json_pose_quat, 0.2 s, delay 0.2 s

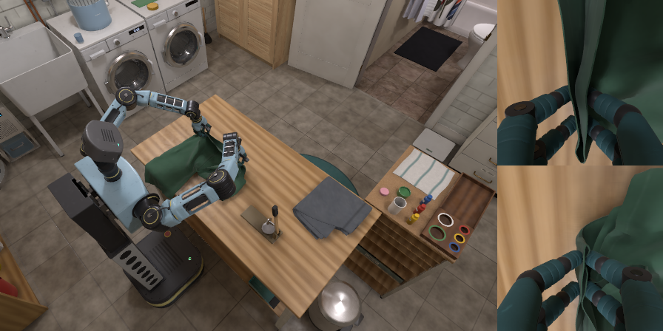R 595 -142 66, 21 0 -98, -98 -1 -21, 0, tips 19 -4 131, 19 11 133, -19 9 132, -19 -7 131. L 592 144 65, 21 1 -98, -98 -1 -21, 0, tips 20 3 132, 19 -12 132, -19 -7 132, -19 8 132. Base. Camera -21 -810 1334, 41 40 -82, 70 -71 1
{"right": {"position": [0.595, -0.142, 0.066], "rotation": [0.077, -0.707, 0.699, -0.076], "gripper": 0.000, "thumb": [0.019, -0.004, 0.131], "index": [0.019, 0.011, 0.133], "middle": [-0.019, 0.009, 0.132], "ring": [-0.019, -0.007, 0.131]}, "left": {"position": [0.592, 0.144, 0.065], "rotation": [0.077, -0.705, 0.701, -0.072], "gripper": 0.000, "thumb": [0.020, 0.003, 0.132], "index": [0.019, -0.012, 0.132], "middle": [-0.019, -0.007, 0.132], "ring": [-0.019, 0.008, 0.132]}, "base": [0.000, 0.000, 0.000]}

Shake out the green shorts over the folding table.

{"right": {"position": [0.665, -0.141, 0.049], "rotation": [0.156, -0.694, 0.686, -0.155], "thumb": [0.019, 0.022, 0.115], "index": [0.019, -0.030, 0.104], "middle": [-0.019, -0.028, 0.104], "ring": [-0.019, 0.029, 0.105]}, "left": {"position": [0.661, 0.144, 0.046], "rotation": [0.157, -0.692, 0.688, -0.151], "gripper": 0.001, "thumb": [0.018, -0.023, 0.114], "index": [0.019, 0.027, 0.105], "middle": [-0.019, 0.030, 0.104], "ring": [-0.019, -0.028, 0.105]}}
